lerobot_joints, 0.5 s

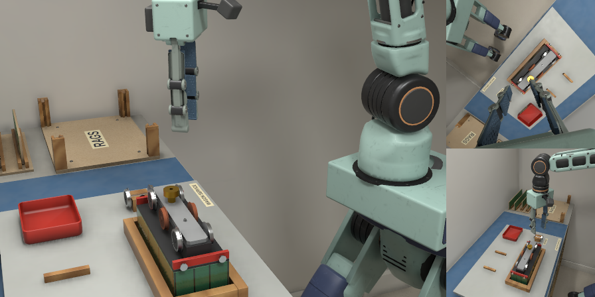R joints 17 7 6 96 -1 78 36, 443 -87 258, -1 0 -100, 74 68 -1, 48. Torso joints 303. Base. Camera 938 696 568, -55 -75 -37, -81 59 0
{"j1.pos": 17.2, "j2.pos": 6.8, "j3.pos": 5.9, "j4.pos": 95.6, "j5.pos": -0.7, "j6.pos": 78.3, "j7.pos": 36.2, "grip.pos": 35, "t1.pos": 303.1, "forward.pos": 0.0, "left.pos": 0.0, "turn_left.pos": 0.0}

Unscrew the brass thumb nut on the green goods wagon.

{"j1.pos": 12.6, "j2.pos": 12.7, "j3.pos": 3.6, "j4.pos": 93.7, "j5.pos": -0.8, "j6.pos": 74.0, "j7.pos": 74.1, "grip.pos": 27, "t1.pos": 303.1, "forward.pos": -0.1, "left.pos": -0.2, "turn_left.pos": 0.0}
